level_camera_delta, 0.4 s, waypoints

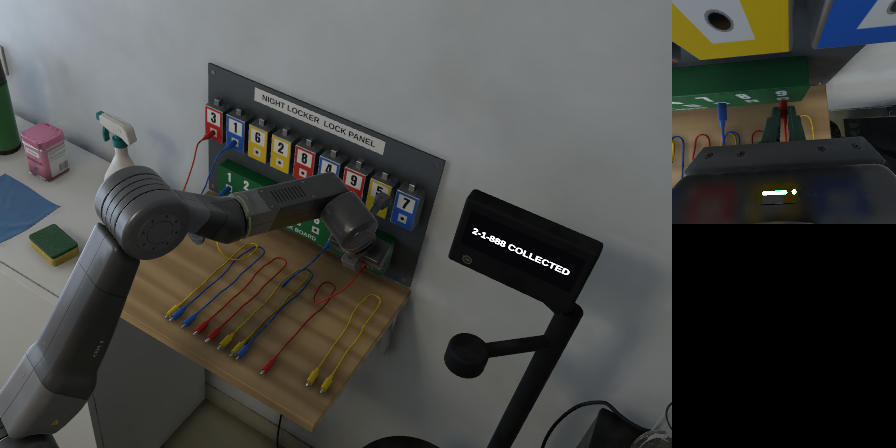R 174 914 968, 27 84 47, 86 0 -50, 10. Base. Camera 1858, 8 65 76, 99 -12 0

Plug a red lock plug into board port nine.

R506499510501500499490 B500500500
